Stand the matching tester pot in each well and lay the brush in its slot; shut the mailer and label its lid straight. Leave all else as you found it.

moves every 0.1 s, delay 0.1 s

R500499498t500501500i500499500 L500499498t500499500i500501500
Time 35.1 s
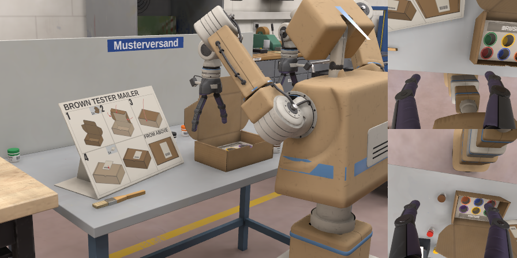C514 R585582674500600500434500425126t500426646i500574647e641509675 L515593620500600500566500575126t500575646i500426647e517516563

Rt500512500i500488500 L496499493t500488500i500512500
L488499485
R500498499t500510499i500490499 L478499475t500489500i500511500
Rt500507499i500490499 L470499467t500493500i500510500
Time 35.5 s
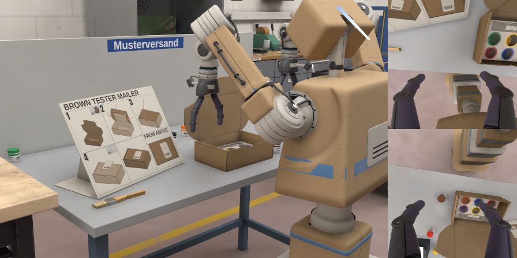C514 R585582673500600500434500425109t500437646i500562647e641509675 L511593616500600500566500575109t500563646i500437647e514516561

Rt500506500i500489500 L467499463t500494500i500511500
Rt500506500i500488500 L466499461t500495500i500511500
R501499498t500506500i500488500 L467499461t500494500i500511500
Rt500507500i500488500 L468498463t500493500i500511500
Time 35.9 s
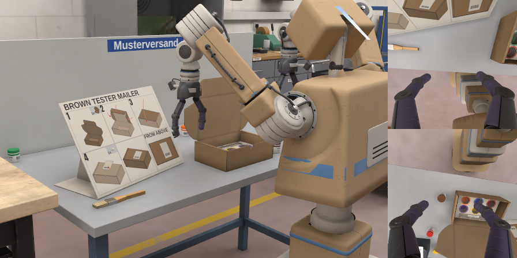C514 R585582673500600500434500425089t500444646i500550647e641509675 L497593600500600500566500575090t500556646i500449647e506516546

Rt500508500i500488500 L471499467t500492500i500511500
Rt500508500i500489500 L478499475t500492500i500511500
Rt500508500i500495500 L487499485t500492500i500505500
Rt500508500i500496500 Lt500493500i500505500
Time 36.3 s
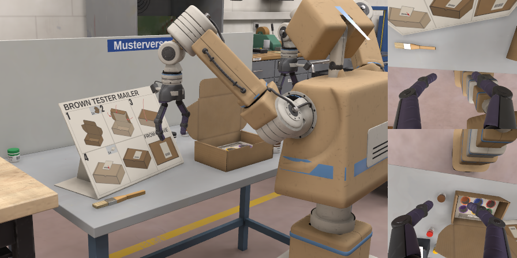C514 R585582673500600500434500425066t500454646i500536647e641509675 L486593587501600500566499575067t500546647i500462647e502516535

Rt500508500 Lt500493500
Rt500503500i500493499 Lt500500499
Rt500514498i500476494 L501498499t500491498i500517496
Rt500505499i500493499 Lt500495500i500501500
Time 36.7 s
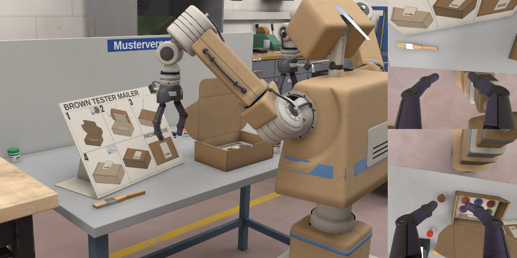C514 R585582673500600500434500425053t500462646i500531646e641509675 L485593587500600500566500575058t500540646i500465647e501517534

R501498499t500501500i500507501 Lt500488499i500513497
R502498499t500496501 Lt500500501i500493502
R502498498 Li500494501
hold
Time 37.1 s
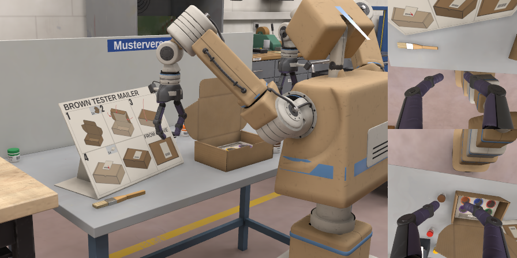C514 R585582673500600500434500425049t500466646i500532646e641509675 L485593587500600500566500575043t500532646i500472646e501516534

hold
hold
R501498500
R501494500e496500505 L501495499e499497502
R501488499e494499510 L501488499e498493502
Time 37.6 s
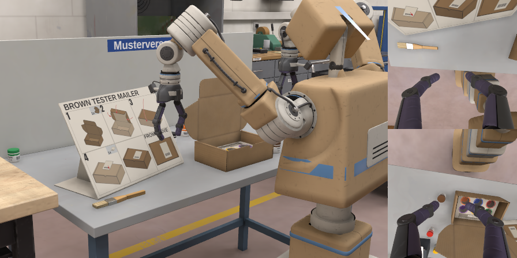C514 R585582673500600500434500425052t500465646i500534646e641509675 L485593587500600500566500575051t500535646i500467647e501516534

R501482499e493494511 L501481500e496489502
R501477499e494487506 L501477499e497485503
R501472499e496480500 L501472499e499482503
R501475499e497479498 L501474499e498483504
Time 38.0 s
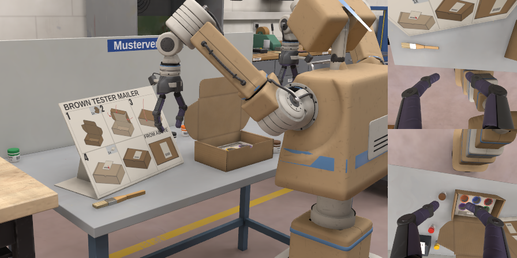C514 R585574673500600500434500425052t500465646i500534646e640506678 L485586587500600500566500575051t500535646i500466647e501511534

R501479499e497480499 L501479499e498484503
R501478499e498479498 L501478500e499483503
R501478499e498479498 L501478500e499483503
R501479499e498480499 L501479499e499483503
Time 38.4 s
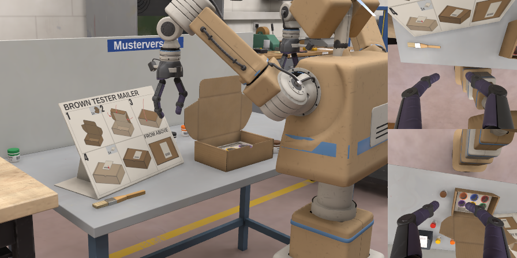C514 R585564673500600500434500425052t500465646i500534646e640496677 L485575587500600500566500575051t500535646i500466647e500503534

R501479499e498480500 L501479499e499482502
R501479499e498480500 L501479499e500480502
R500478499e498480499 L501478499e501480502
R500478499e498480499 L501478499e501480503
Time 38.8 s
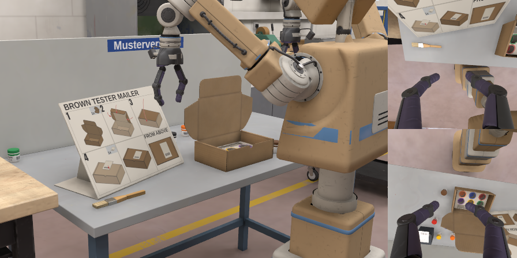C514 R585555673500600500434500425052t500465646i500534646e640487677 L485567587500600500566500575051t500535646i500466647e500495535

R501481499e498481500 L501481499e500482503
R501484500e498482502 L501484500e498483502
R501490500e498488503 L501490500e498488502
hold
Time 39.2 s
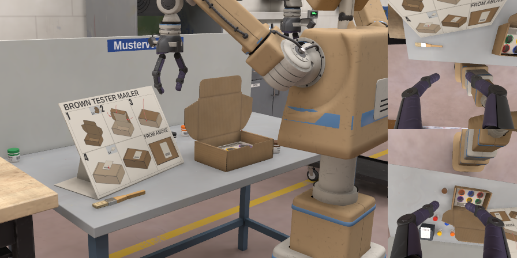C514 R585547673500600500434500425052t500465646i500534646e639478677 L485559587500600500566500575051t500535646i500466647e500487535

hold
hold
hold
hold
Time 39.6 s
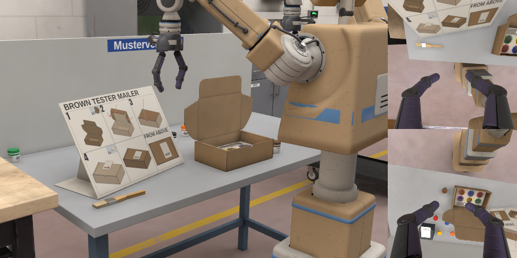C514 R585546673500600500434500425052t500465646i500534646e639477677 L485558587500600500566500575051t500535646i500466647e500485535

B500501498
R501499499 B502505492
B504511481
L500500498 B507517470
B509523460
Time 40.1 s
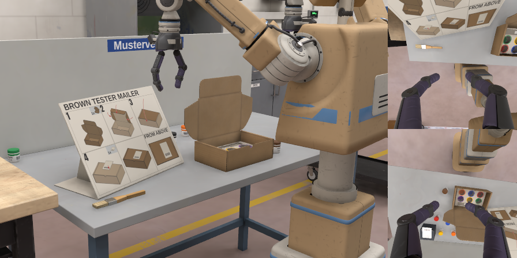C514 R586546673500600500432500427052t500465646i500534646e640477675 L483558589500600500568500573051t500535646i500466647e496485537

B512529450
B514533442
B515536435
B517540428
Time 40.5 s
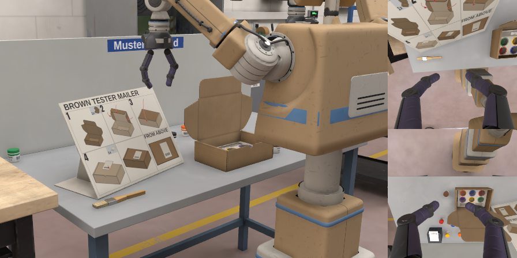C514 R588546669500600500422500438052t500465646i500534646e643477664 L475558601500600500578500562051t500535646i500466647e480485548

B519543424
B519543424
B519544422
B519543423
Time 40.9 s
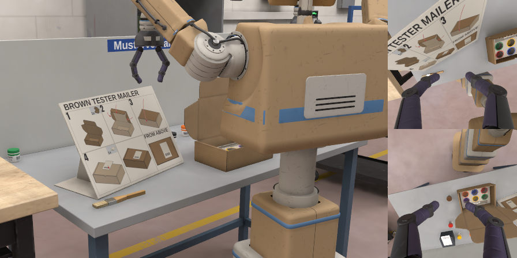C514 R592546663500600500410500457052t500465646i500534646e644477645 L466558622500600500590500543051t500535646i500466647e460485569

B518543425
B517540430
B516537435
B513532444
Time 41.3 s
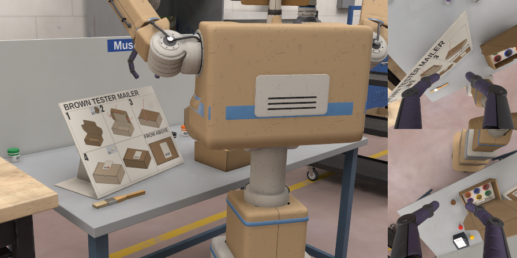C514 R594546656500600500402500479052t500465646i500534646e641477627 L462558645500600500598500522051t500535646i500466647e444485595

L502498499 B511527452
B509521462
B506515473
B504510483
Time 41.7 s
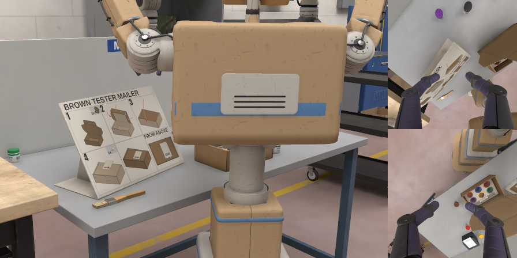C514 R594546651500600500400500493052t500465646i500534646e637477616 L463558660500600500600500507051t500535646i500466647e437485613

hold
hold
hold
hold
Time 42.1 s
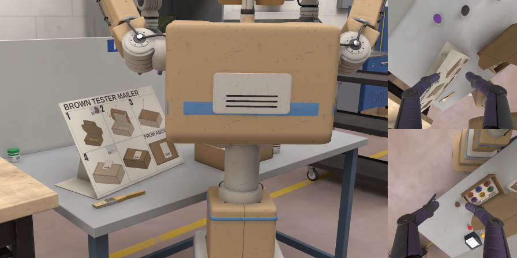C514 R595546650500600500400500496052t500465646i500534646e635477614 L463558663500600500600500504051t500535646i500466647e436485617

hold
L489499492502497500500e490497490
L477499483503494500500e478494477
L465501477505491500500e471494468
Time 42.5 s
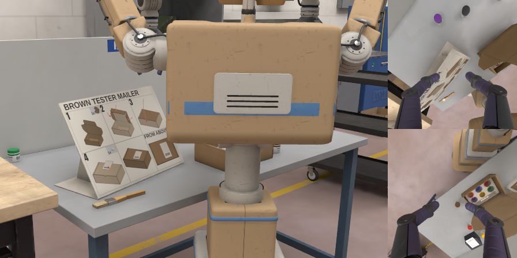C514 R595546651500600500400500496052t500465646i500534646e635477614 L461558662500600501600500506051t500535646i500466647e434485615

L457505476506489501500e466500465
L454511482506488501500e467509471
L452516489505488501500e468518478
L452520495505488502500e470525485
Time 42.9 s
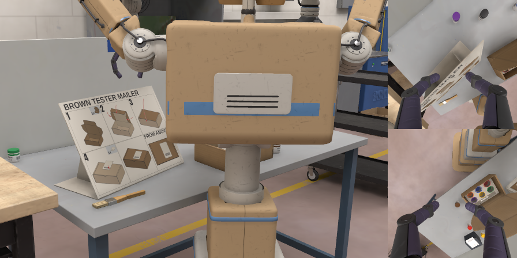C514 R595546650500600500400500496052t500465646i500534646e635477614 L444561653498600509598500521051t500535646i500466647e419485599

L453522498506488503500
L453523499506487503500
L453522499506488503500
L453521500505488504500
